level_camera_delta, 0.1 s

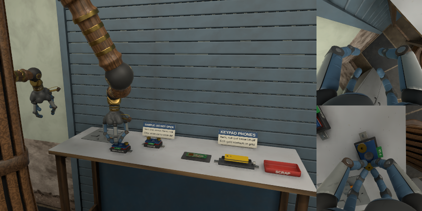R -245 519 1322, 0 100 0, -99 0 -17, 20, tips 0 -21 179, 20 0 179, 1 19 178, -20 2 179. L -742 402 1559, -5 89 45, 95 19 -26, 80, tips 0 50 179, 50 0 179, 0 -49 179, -50 0 178. Base. Camera 571, 0 23 97, 100 0 0

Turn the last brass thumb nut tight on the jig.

R500500500500550499482t500521488i473500481m499472482r529498482 L500500500500500500501t500500500i500500500m500500500r501500500 B500500500
